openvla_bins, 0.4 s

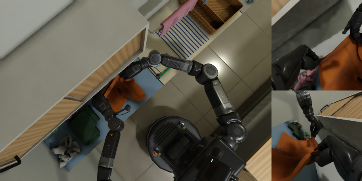R -73 -75 1048, -61 24 76, -63 44 -64, 0, tips 13 29 122, 21 41 122, 4 44 124, -12 51 123, -28 88 110. L -205 23 1033, -30 -37 88, 57 67 48, 0, tips 21 -45 124, 20 -55 127, 5 -41 122, -12 -47 122, -28 -49 110. Base. Camera 1179, 0 -12 -99

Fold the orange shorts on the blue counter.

113 114 152 139 148 152 0 128 128 128 128 128 128 128 128 128 128 128 128 128 128 128 113 115 152 117 138 126 0 128 128 128 128 128 128 128 128 128 128 128 128 128 128 128 128 128 128
